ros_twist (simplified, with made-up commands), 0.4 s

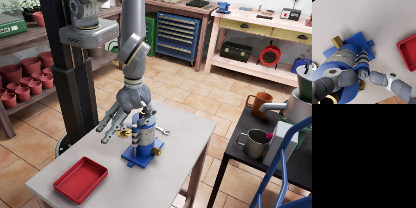R 583 -419 180, 0 0 -100, -60 -80 0, 18, tips 0 -23 157, 30 118 163, 0 18 160, -30 118 163. Camera 890 -948 713, -32 75 -58, 90 42 5

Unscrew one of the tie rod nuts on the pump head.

twist: {linear: {x: 0.000, y: 0.002, z: 0.000}, angular: {x: 0.01, y: 0.00, z: -1.80}}
gripper: {position: 0.020}
thumb: {thumb_x: 0.000, thumb_y: 0.005, thumb_z: 0.001}
index: {index_x: 0.000, index_y: 0.011, index_z: -0.013}
middle: {middle_x: 0.000, middle_y: 0.005, middle_z: 0.000}
ring: {ring_x: 0.000, ring_y: 0.011, ring_z: -0.013}
